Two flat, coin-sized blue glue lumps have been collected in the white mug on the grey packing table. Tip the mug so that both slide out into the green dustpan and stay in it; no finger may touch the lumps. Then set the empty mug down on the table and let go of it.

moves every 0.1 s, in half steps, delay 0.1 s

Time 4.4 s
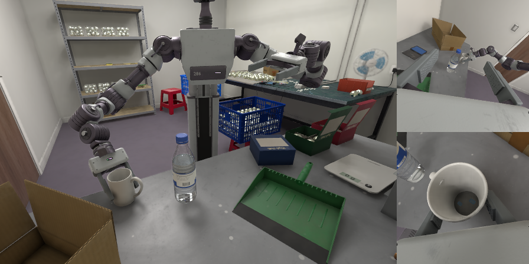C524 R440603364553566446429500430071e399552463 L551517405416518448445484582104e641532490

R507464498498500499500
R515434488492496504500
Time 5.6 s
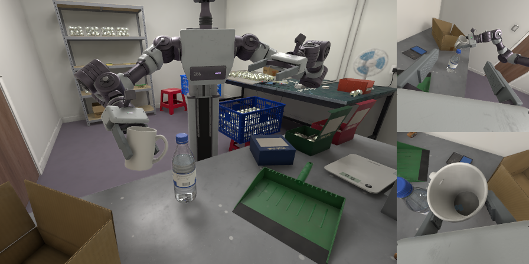C524 R469556347549560436443466425070e408539440 L551517405416518448445484582104e641532490

R598436466481492512500
R603448470483492513500
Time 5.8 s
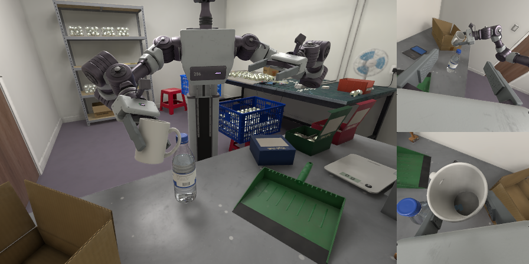C524 R479550343548558434447459426070e415537434 L551517405416518448445484582104e641532490

R609460472483492513500
R612480475483492513500
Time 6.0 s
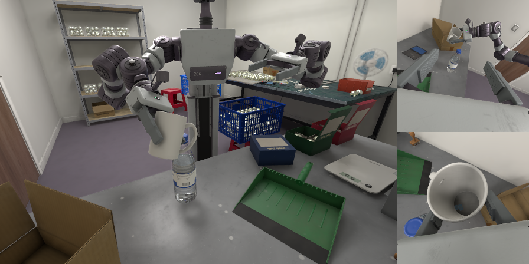C524 R490546340547556432451452427070e422535429 L551517405416518448445484582104e641532490

R613496478483492513500
R612514484484494516500e584514478
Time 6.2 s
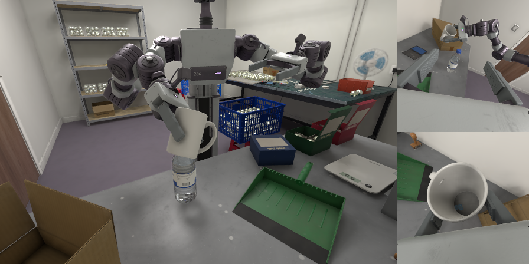C524 R502546337546555430456445429070e430535425 L552517405416518448445484582104e641532490

R610528487484494516500e579518487
R606544492484494516500e559506489
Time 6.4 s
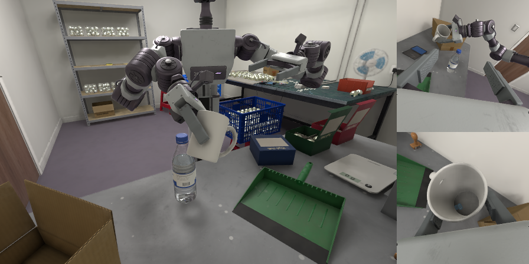C524 R513548335544554428461439431070e438537424 L552517405416518448445484582104e641532490

R598556498485494514500e541488487
R592566502485494514500e538480483
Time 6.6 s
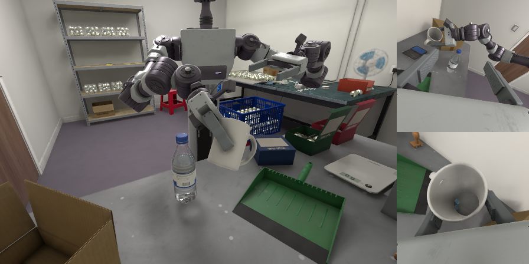C524 R524554334543552426466434433070e443536422 L552517405416517448445484582104e641532490

R587574505484492516500e546476482
R580580507484494516500e556476484
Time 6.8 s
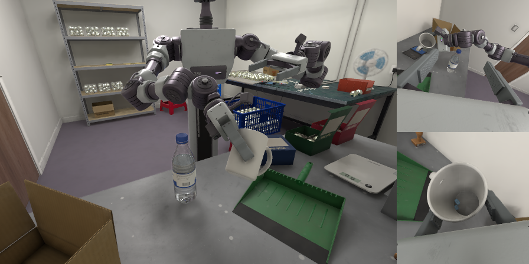C524 R533561334541551424471429436070e447533420 L552517405416518448445484582104e641532490

R576584507484494516500e568476486
R566582510484494516500e579478487
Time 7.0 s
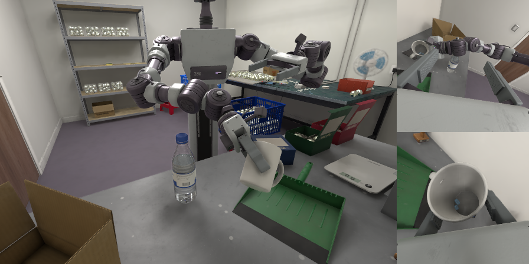C524 R541570334540549423477424440070e453531419 L552517405416518448445484582104e641532490

R556574511486494516500e581482492
R537554509486496516500e568486498
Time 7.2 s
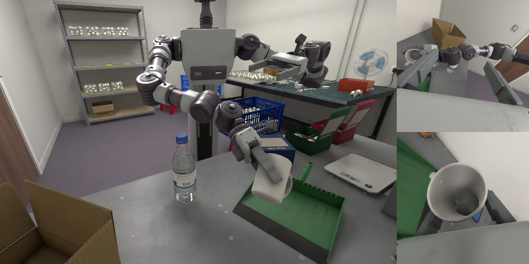C524 R548578335539547421483419443070e461529418 L552517405416517448445484582104e641532490

R523536506488496515500e557488501
R507518505492498510500e534492501
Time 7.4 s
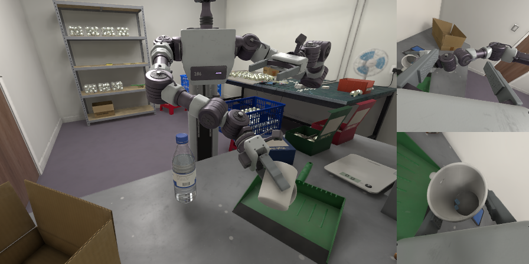C524 R551582335537546419488416447070e467527418 L552517405416517448445484582104e641532490

hold
hold
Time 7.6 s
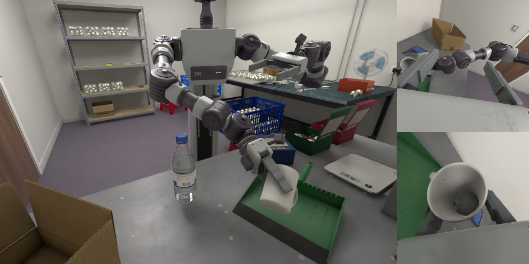C524 R551583335536546419490415448070e468527418 L552517405416517448445484582104e641532490

R497496503
hold
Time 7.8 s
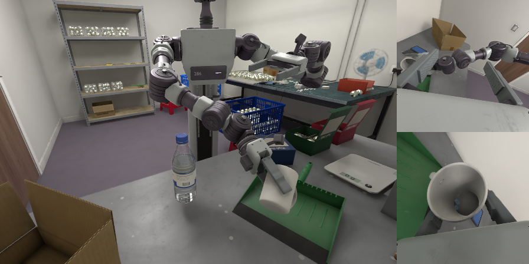C524 R551583335537546419490415448070e468527418 L552517405416517448445484582104e641532490

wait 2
R494496504
hold
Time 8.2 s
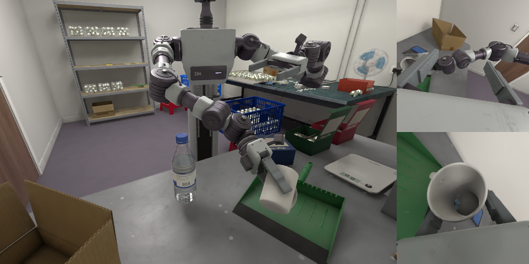C524 R551583335537546419490415448070e468527418 L552517405416517448445484582104e641532490

hold
hold
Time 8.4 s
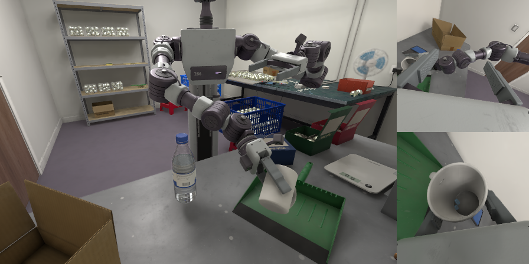C524 R551583335537546419490415448070e467527418 L552517405416518448445484582104e641532490

R499500504492498510500
R499504502485494520500e530484498
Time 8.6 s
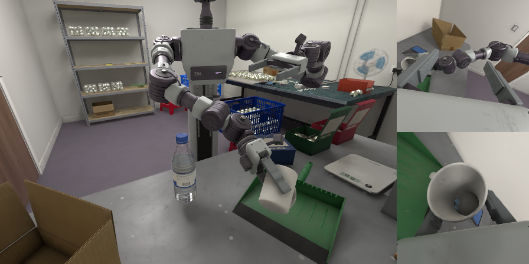C524 R551583335536545418492415449070e468527418 L552517405416517448445484582104e641532490

R501508503480494527500e547472497
R500508500479494531500e548478502
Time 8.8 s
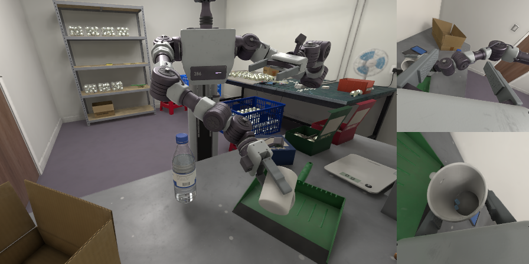C524 R551585335534543416501411455070e472524417 L552517405416518448445484582104e641532490

R499508502478494533500e544494507
R497508501478494533500
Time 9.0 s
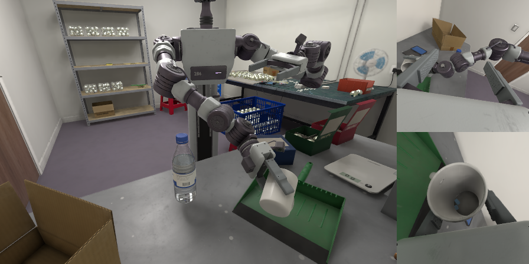C524 R551586335531541414513409461070e476522418 L552517405416517448445484582104e641532490

R497506501480496533500
R497506501482496534500
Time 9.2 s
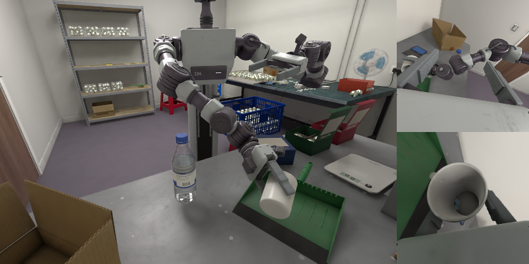C524 R551587335528538412524408468070e479523419 L552517405416518448445484582104e641532490

R497504503481496536500
R495504502481496536500
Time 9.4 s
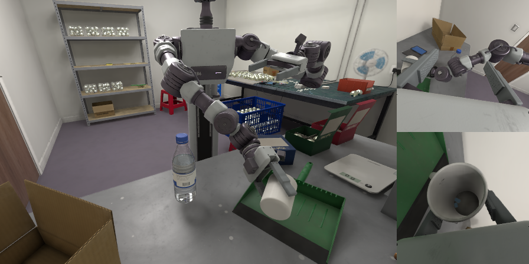C524 R551588335524536410536410474070e483523420 L552517405416517448445484582104e641532490

R497504503482498534500
R495502502484498535500
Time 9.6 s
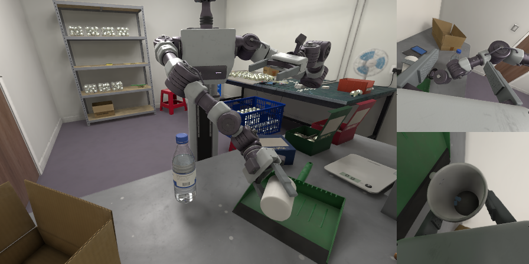C524 R551589335521533408547414480070e487523421 L552517405416517448445484582104e641532490

R495500502483500536500
R495498502485500537500
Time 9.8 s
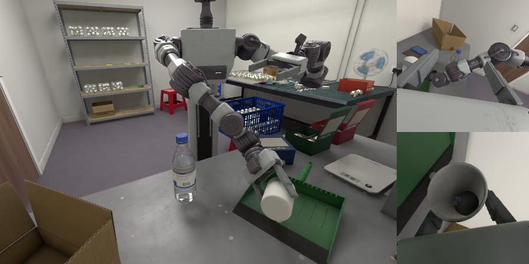C524 R551590334517530406558420485070e490524423 L552517405416518448445484582104e641532490

R497498503486500535500
R495494502487500531500
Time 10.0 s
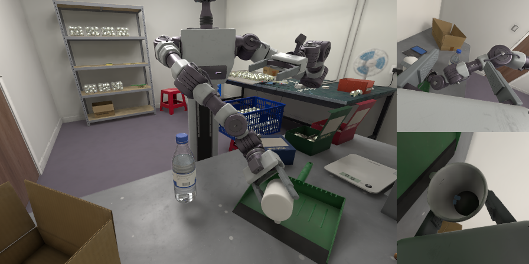C524 R551590334514528405568427489070e494526425 L552517405416517448445484582104e641532490

R497494503491500526500
R497494503492500525500
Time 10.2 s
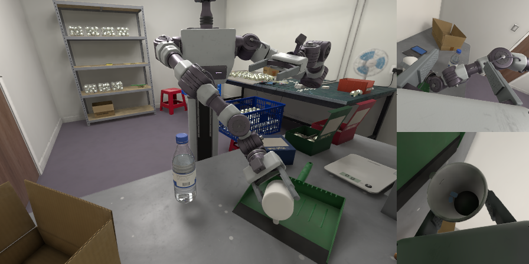C524 R551590334511526404575434491070e497526426 L552517405416517448445484582104e641532490

R497494503493500521500
R494494504494502517500
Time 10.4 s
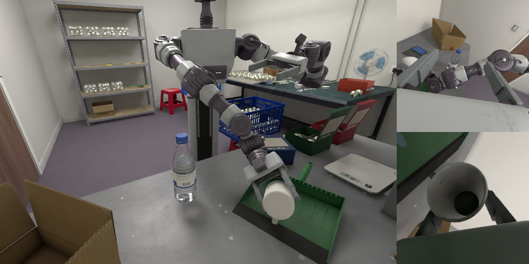C524 R551590334509524403580440493070e499528428 L552517405416517448445484582104e641532490

R496494505497502509500
hold
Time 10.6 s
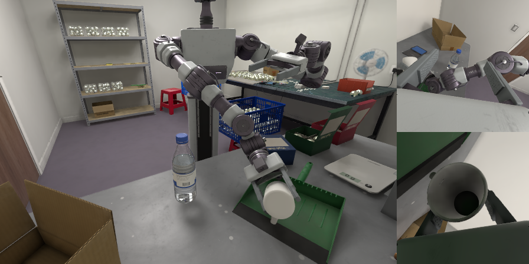C524 R551590335508524403582443493070e500528429 L552517405416517448445484582104e641532490

hold
hold
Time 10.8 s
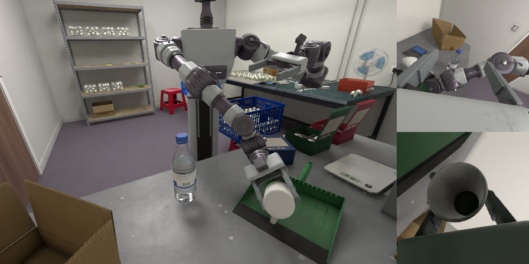C524 R551590334507524403582443492070e501528429 L552517405416517448445484582104e641532490

R497494503
hold
R495492502
hold
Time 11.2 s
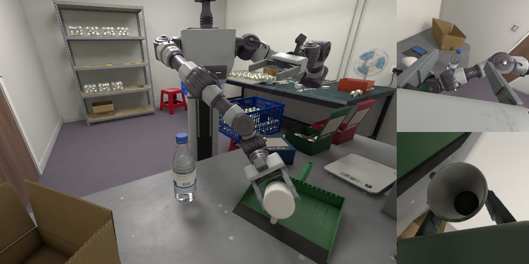C524 R551589334507524403582443492070e500528429 L552517405416517448445484582104e641532490

hold
hold
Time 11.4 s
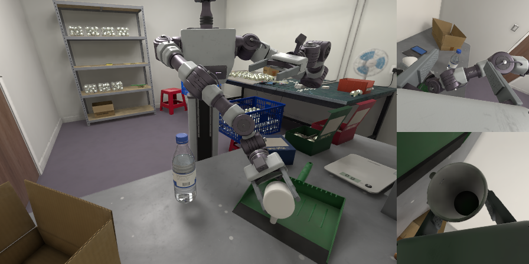C524 R550589334508524403582443492070e500528429 L552517405416517448445484582104e641532490

R495482507501498490500
R493472514506496477500
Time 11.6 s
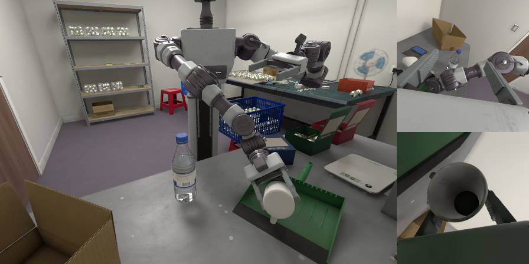C524 R551589335508524403581442493070e499527428 L552517405416517448445484582104e641532490

R486464523511494462500
R480466533516492453500
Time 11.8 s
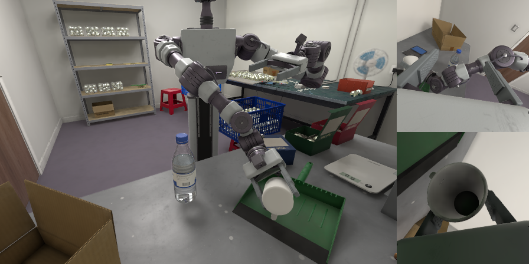C524 R550586337513526404574433492070e493520423 L552517405416517448445484582104e641532490

R477470541520492448500
R478474545524494449500
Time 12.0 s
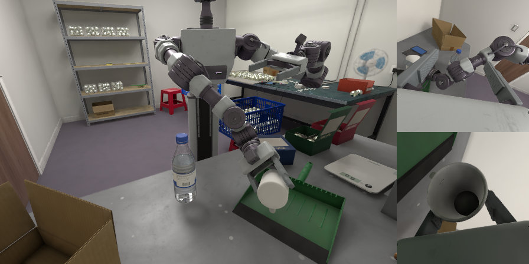C524 R548583340521530407561421489070e484514418 L552517405416517448446484582104e641532490

R479480550526494450500
R478484552528496450500
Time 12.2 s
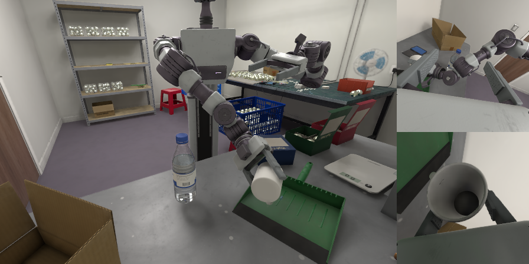C524 R546581345528534410547413482070e475510415 L552517405416517448446484582104e641532490

R476490551530496451500
R478490552532498452500
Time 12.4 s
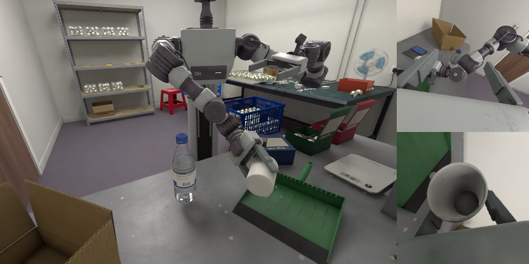C524 R544581350535537414532409474070e468507413 L552517405416517448445484582104e641532490

R475494553533500454500
R477496555536500457500
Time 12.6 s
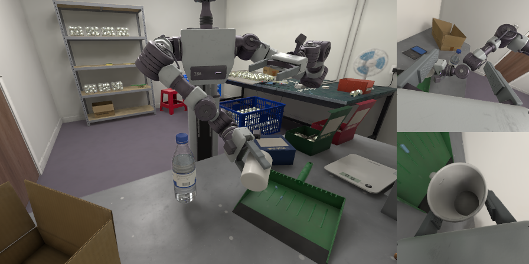C524 R541580355541541419518409463070e460506413 L552517405416517448445484582104e641532490

R479500556538500458500
R479502556540502459500
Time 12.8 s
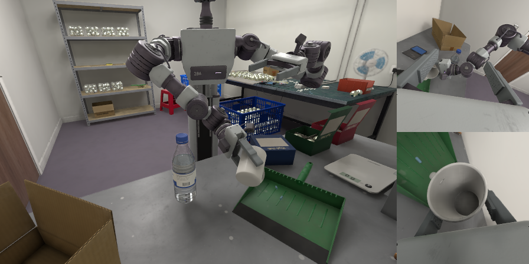C524 R539581361547545424505413451070e452506413 L552517405416517448446484582104e641532490

R480508557542504459500
R480510557545504463500
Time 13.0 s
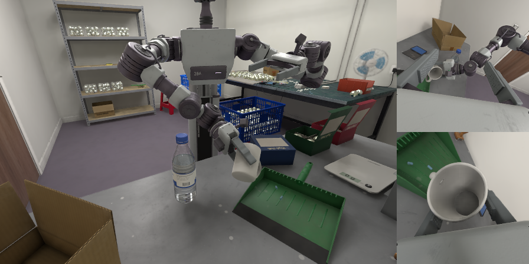C524 R537582366553548430492421439070e445508414 L552517405416517448445484582104e641532490

R480516557545506467500
R481518555545508469500
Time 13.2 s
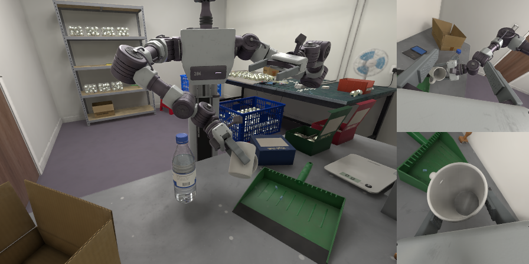C524 R535584371558552437482433428070e439510415 L552517405416517448445484582104e641532490

R484524554546508471500
R486528552547510474500
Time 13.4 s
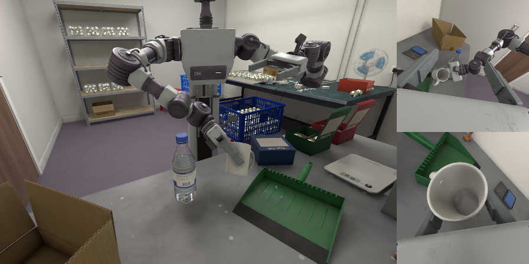C524 R534586377561556444474448419070e434512417 L552517405416517448445484582104e641532490

R488536547550512477500
R489542543551512480500
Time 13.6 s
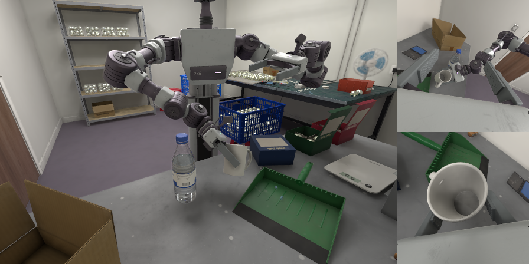C524 R533590381564560452467465412070e431514418 L552517405416517448445484582104e641532490

R493544533546512482500
R493546525541512487500
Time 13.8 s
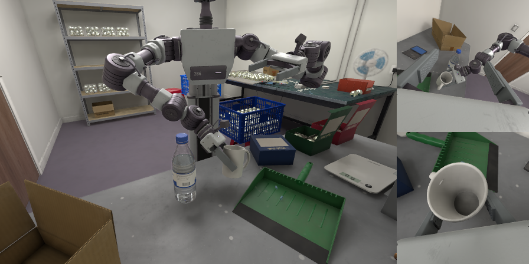C524 R532595385566563460461482409070e430516419 L552517405416517448445484582104e641532490

R496540518530508491500
R499528510519506494500
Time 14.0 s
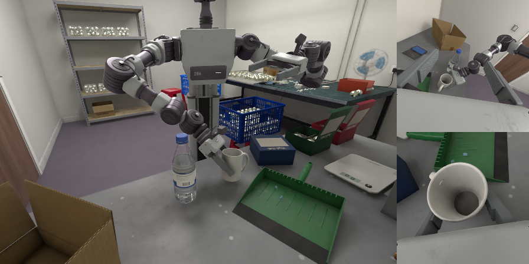C524 R532600386567565465458495409070e430519420 L552517405416518448445484582104e641532490

R497520508510504497500
R499512504503502499514
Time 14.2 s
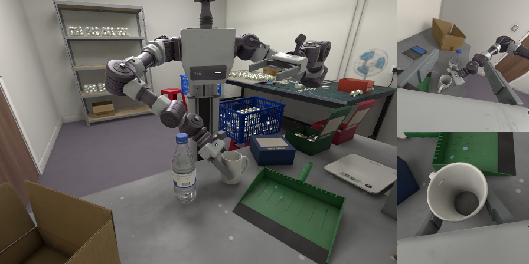C524 R532602387567566467457499410070e430521420 L552517405416518448445484582104e641532490

R497506501500500500500
hold
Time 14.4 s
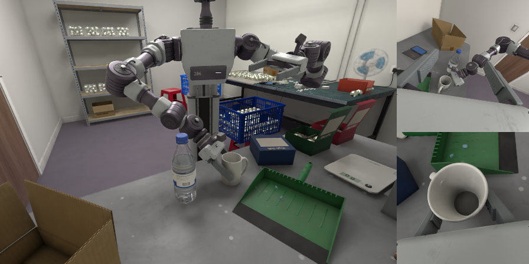C524 R532603387568566467456499410077e431521420 L552517405416517448445484582104e641532490

hold
hold
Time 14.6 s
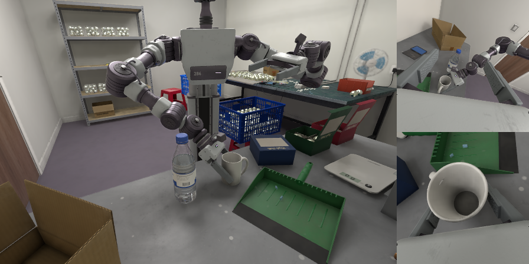C524 R532603387567566467457499410085e431521420 L552517405416517448445484582104e641532490

hold
hold
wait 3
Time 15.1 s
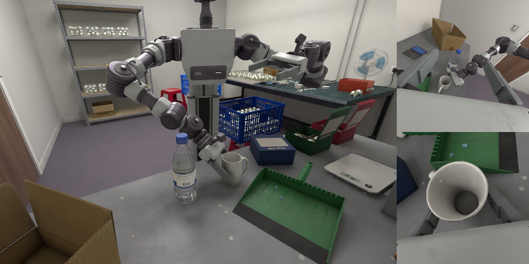C524 R532603387567566467457499410085e431522420 L552517405416517448445484582104e641532490

hold
R500502500
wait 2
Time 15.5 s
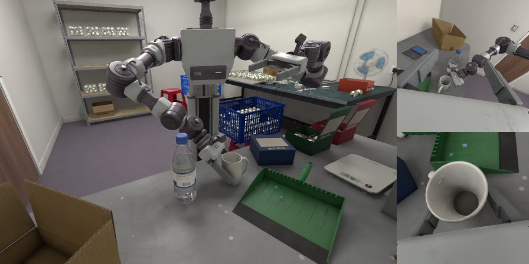C524 R532604387567566467457499410085e431522420 L552517405416517448445484582104e641532490

hold
R484482509500500500519
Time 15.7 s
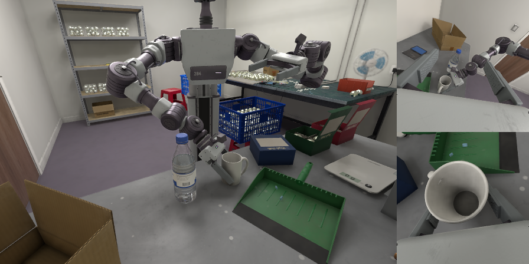C524 R532604387567566467457499410085e431522420 L552517405416517448445484582104e641532490

R466464518e467470503
R447444524e446454509
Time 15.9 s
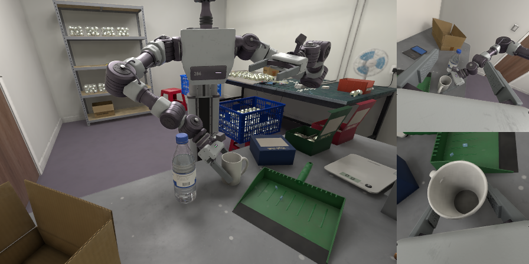C524 R530601388567566467457499410094e428519420 L552517405416517448445484582104e641532490

R439430530e433444515
R436420531
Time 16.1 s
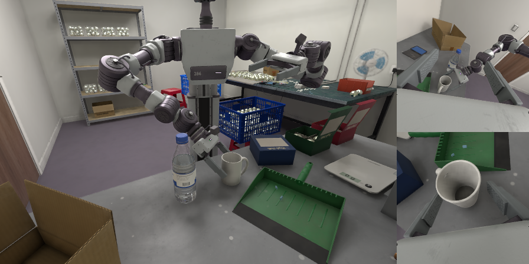C524 R524594391567566467456499410104e421514422 L552517405416517448446484582104e641532490

R441418530
R452428523
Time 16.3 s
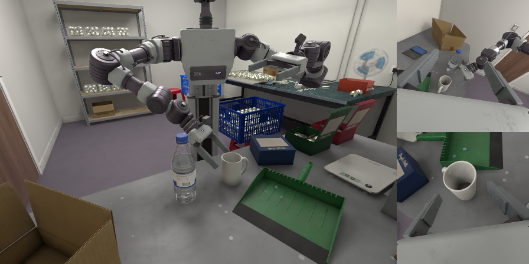C524 R517586394567566467456499410104e414508425 L552517405416517448446484582104e641532490

R464444517
R482468511
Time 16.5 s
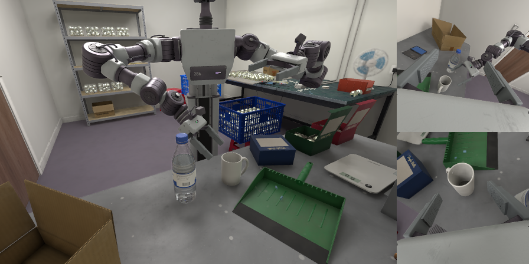C524 R514580396567566467456499410104e409504427 L551517405416517448445484582104e641532490

R494486504
hold
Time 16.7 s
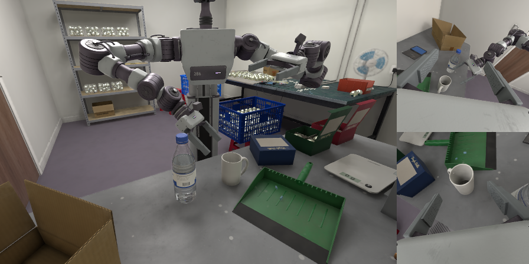C524 R513579397567566467457499410104e408503428 L551517405416518448445484582104e641532490

hold
hold
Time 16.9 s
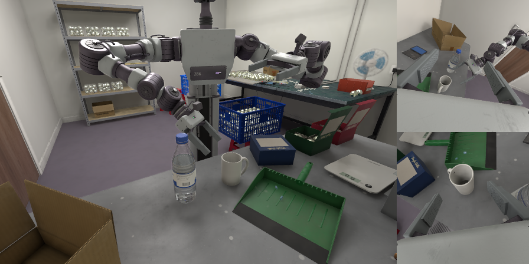C524 R513579396567566467457499410104e408503428 L552517405416518448445484582104e641532490

hold
hold
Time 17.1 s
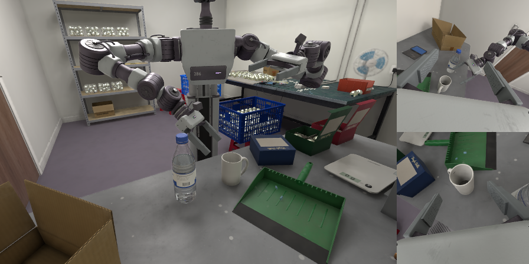C524 R513579396567566467457499410104e408503428 L551517405416517448445484582104e641532490

hold
hold
